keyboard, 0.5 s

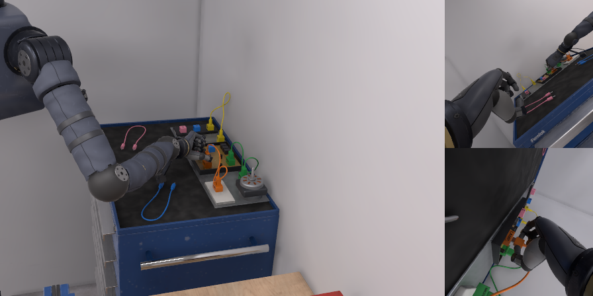R 8 789 1516, 87 39 32, -37 6 93, 7, tips 19 31 107, 18 61 108, 6 45 62, -10 43 56, -22 42 51. L -432 718 1679, 74 67 -3, -67 74 4, 8, tips 17 -30 106, 18 -64 108, 6 -43 74, -10 -40 66, -21 -39 60. Base. Camera 841, 3 45 89, 100 -6 0

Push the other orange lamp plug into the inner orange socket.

R> d1 f5 x7 thumb 1 12 -9 index 3 -10 -9 middle 0 0 1
